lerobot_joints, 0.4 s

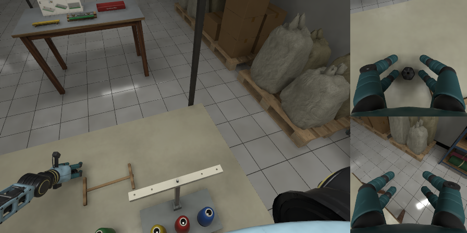R joints -30 7 84 141 42 -86 93, 182 -611 394, 46 -59 -66, -79 -62 0, 55, tips 19 -36 131, 19 36 131, -19 36 131, -19 -36 131. L joints 46 42 -91 58 66 -12 103, 569 301 32, 56 -18 -81, -31 -95 0, 43, tips 18 30 131, 19 -29 131, -19 -29 131, -19 30 131. Torso joints 907. Base. Camera 124 -27 782, 59 -22 -78, -35 -94 0
{"right_j1.pos": -30.3, "right_j2.pos": 6.6, "right_j3.pos": 84.0, "right_j4.pos": 141.3, "right_j5.pos": 42.3, "right_j6.pos": -85.6, "right_j7.pos": 93.3, "right_grip.pos": 50, "right_thumb_x.pos": 18.5, "right_thumb_y.pos": -35.9, "right_thumb_z.pos": 131.3, "right_index_x.pos": 18.6, "right_index_y.pos": 35.6, "right_index_z.pos": 131.2, "right_middle_x.pos": -18.6, "right_middle_y.pos": 35.7, "right_middle_z.pos": 131.1, "right_ring_x.pos": -18.6, "right_ring_y.pos": -35.7, "right_ring_z.pos": 131.0, "left_j1.pos": 46.4, "left_j2.pos": 41.8, "left_j3.pos": -91.0, "left_j4.pos": 57.7, "left_j5.pos": 65.8, "left_j6.pos": -11.9, "left_j7.pos": 102.9, "left_grip.pos": 38, "left_thumb_x.pos": 18.5, "left_thumb_y.pos": 29.7, "left_thumb_z.pos": 131.3, "left_index_x.pos": 18.6, "left_index_y.pos": -29.4, "left_index_z.pos": 131.0, "left_middle_x.pos": -18.6, "left_middle_y.pos": -29.3, "left_middle_z.pos": 130.6, "left_ring_x.pos": -18.6, "left_ring_y.pos": 29.6, "left_ring_z.pos": 130.7, "t1.pos": 907.1, "forward.pos": 0.0, "left.pos": 0.0, "turn_left.pos": 0.0}

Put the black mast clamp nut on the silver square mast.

{"right_j1.pos": -30.3, "right_j2.pos": 6.6, "right_j3.pos": 84.1, "right_j4.pos": 141.3, "right_j5.pos": 42.3, "right_j6.pos": -85.5, "right_j7.pos": 93.2, "right_grip.pos": 50, "right_thumb_x.pos": 18.5, "right_thumb_y.pos": -36.1, "right_thumb_z.pos": 131.3, "right_index_x.pos": 18.6, "right_index_y.pos": 36.0, "right_index_z.pos": 131.2, "right_middle_x.pos": -18.6, "right_middle_y.pos": 35.8, "right_middle_z.pos": 131.1, "right_ring_x.pos": -18.6, "right_ring_y.pos": -36.0, "right_ring_z.pos": 131.1, "left_j1.pos": 46.3, "left_j2.pos": 41.2, "left_j3.pos": -91.0, "left_j4.pos": 56.9, "left_j5.pos": 66.0, "left_j6.pos": -11.8, "left_j7.pos": 102.7, "left_grip.pos": 29, "left_thumb_x.pos": 18.5, "left_thumb_y.pos": 22.6, "left_thumb_z.pos": 130.3, "left_index_x.pos": 18.6, "left_index_y.pos": -21.0, "left_index_z.pos": 129.5, "left_middle_x.pos": -18.6, "left_middle_y.pos": -21.0, "left_middle_z.pos": 129.6, "left_ring_x.pos": -18.6, "left_ring_y.pos": 21.3, "left_ring_z.pos": 129.7, "t1.pos": 907.1, "forward.pos": 0.0, "left.pos": 0.0, "turn_left.pos": 0.0}
